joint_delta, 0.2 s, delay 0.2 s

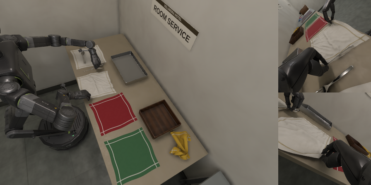R joints 77 50 -124 134 -6 -77 116, 370 -159 825, 25 8 -96, 97 -1 25, 0, tips 17 49 120, 23 59 126, 3 53 124, -13 51 122, -28 53 109. L joints 63 28 -64 65 96 -72 -66, 536 117 845, 0 1 -100, 3 100 1, 0, tips 15 -39 124, 17 -53 125, 7 -45 64, -10 -42 58, -22 -41 52. Torso joints 307. Base. Camera 403 -901 1875, 31 47 -82, 89 -45 8

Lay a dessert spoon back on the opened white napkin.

Rt501518490i497482493m501495497r500500500 L485535466628409625762501t501495499i501505498m500500500r500501501l500500500 B500500500
